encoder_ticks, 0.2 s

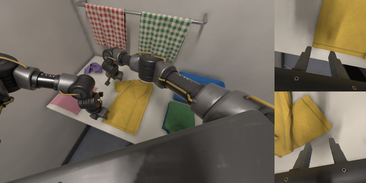R joints 73 -11 -81 35 -70 -38 155, 668 -4 74, 35 -11 -93, 44 89 6, 41. L joints 88 16 -117 119 -66 -15 -25, 387 132 72, 0 0 -100, -58 -81 0, 41. Torso joints 776. Base. Head -15 56. Camera 119 -18 679, 54 -14 -83, -26 -97 0
2877,1921,1123,2450,1253,1618,3808,41,3049,2229,715,3406,1293,1879,1769,41,776,0,0,2048,1878,2685

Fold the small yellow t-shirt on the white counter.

2872,1821,1208,2198,1349,1594,3650,39,3027,2224,706,3381,1303,1864,1748,37,776,0,0,2048,1879,2684
